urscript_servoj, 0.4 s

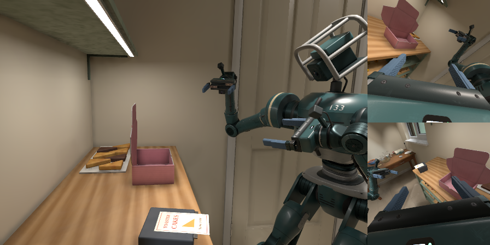R joints 8 62 60 126 -70 89 -2, 329 -360 1199, 78 54 -32, 58 -81 3, 110. L joints 29 23 -9 128 -88 70 2, 389 39 1086, 16 -98 -9, -89 -19 42, 110. Torso joints 332. Base. Camera 991 525 1224, -48 -86 -16, -87 48 2
servoj([0.1343, 1.0890, 1.0489, 2.1933, -1.2259, 1.5455, -0.0369]) # right
rq_move(0) # right
servoj([0.5042, 0.3940, -0.1642, 2.2282, -1.5433, 1.2201, 0.0295]) # left
rq_move(0) # left
set_torso([0.332])
set_base([0.000, 0.000, 0.0000])

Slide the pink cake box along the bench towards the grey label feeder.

servoj([0.1324, 1.0892, 1.0414, 2.1892, -1.2297, 1.5412, -0.0418]) # right
servoj([0.5064, 0.3920, -0.1677, 2.2203, -1.5444, 1.2203, 0.0261]) # left
set_base([0.007, -0.002, -0.0071])
